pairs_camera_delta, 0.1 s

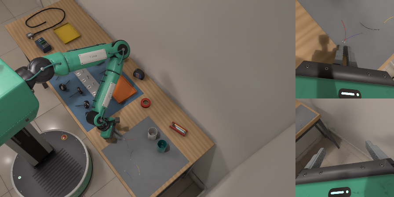R -509 628 980, 78 31 55, -3 89 -45, 110. L -164 210 1431, 49 53 70, -17 84 -51, 10. Camera 1389, 4 -50 -87

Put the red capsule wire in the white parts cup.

R: position x=+0 y=+0 z=+0 | L: position x=+24 y=+6 z=+7 rotation rx=+0.1 ry=-0.5 rz=-0.8
